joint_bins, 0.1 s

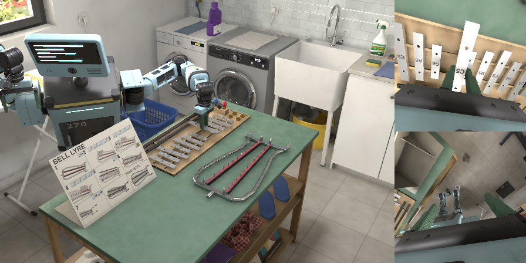R joints 14 140 55 102 -36 102 -131, 360 -238 386, 0 0 -100, 0 -100 0, 110. L joints 104 126 -76 123 -81 87 34, 208 580 82, 0 -1 -100, 60 -80 1, 24. Torso joints 378. Base. Camera 1956 20 1145, -82 25 -51, 29 96 0

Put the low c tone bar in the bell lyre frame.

129 128 128 128 128 128 128 255 125 114 135 122 127 131 137 0 128 128 128 128
